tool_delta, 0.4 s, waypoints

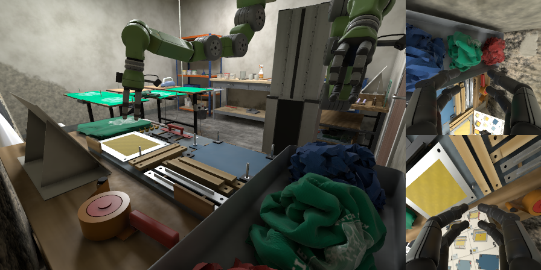R -251 161 667, -18 98 -6, 32 0 -95, 16, tips 19 -16 147, 18 16 147, -18 16 146, -18 -16 147. L 305 51 438, -42 76 -49, -50 -65 -58, 49, tips 18 33 146, 18 -32 146, -18 -32 146, -18 33 146. Base. Camera 356, 0 33 94, 100 1 0

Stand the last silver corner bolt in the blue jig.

R500502516499498499500t500500500i500501499m500500500r500500500 L500500500500500500501t500500500i500500500m500500500r500500500 B500500500
